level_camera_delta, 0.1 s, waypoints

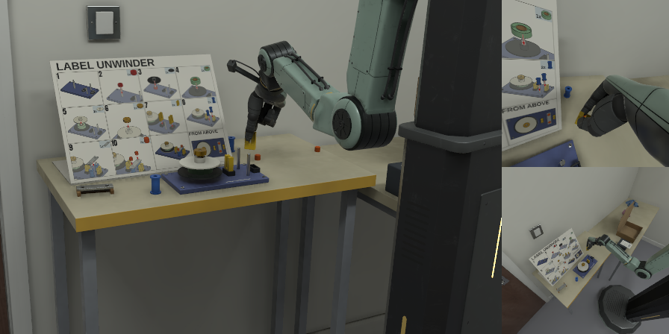R 15 436 1636, -28 96 8, 25 -1 97, 0, tips 19 44 148, 21 70 150, 8 54 76, -13 51 68. Base. Camera 1372, 1 31 95, 100 -4 0

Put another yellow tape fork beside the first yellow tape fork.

R510500460499555500500t501510497i501492498m500500500r500500500 B500500501
